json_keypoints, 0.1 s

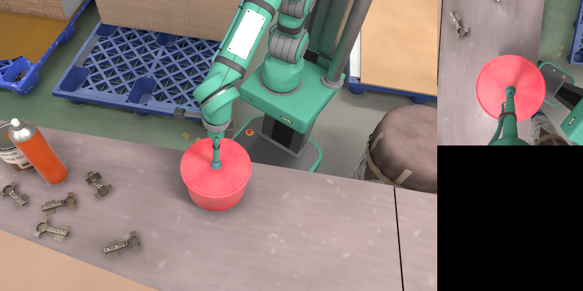R 578 85 1008, 2 1 -100, -77 -64 -2, 0. Camera 981 400 1868, -45 -34 -82, -61 79 1
{"arm": {"points": [576.3, 83.8, 1128.0, 585.9, 91.7, 1008.2, 570.5, 78.9, 1007.8]}}

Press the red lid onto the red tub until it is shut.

{"arm": {"points": [575.4, 84.1, 1124.8, 585.1, 92.0, 1005.1, 569.8, 79.2, 1004.6]}}
